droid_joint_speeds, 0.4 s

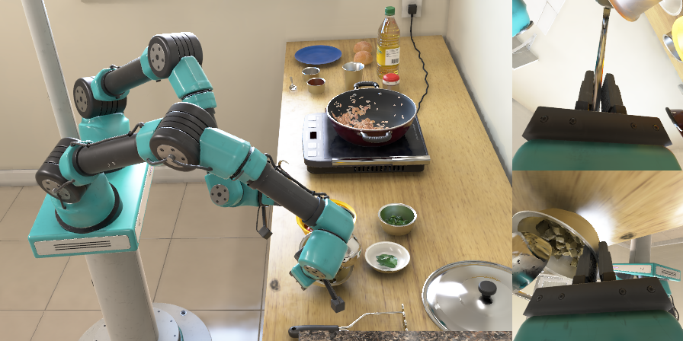R joints 24 48 76 12 70 23, 603 -461 71, -13 59 -80, -80 -54 -27, 8. L joints -49 70 91 30 -68 7, 619 -317 184, 92 -38 4, 33 74 -58, 15. Camera 535 -1554 1098, -2 83 -55, 100 -2 -8

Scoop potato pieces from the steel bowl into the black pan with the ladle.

[0.00, -0.01, 0.00, 0.00, 0.02, 0.01, 1.00, -0.02, 0.11, 0.11, -0.30, -0.44, 0.00, 1.00]
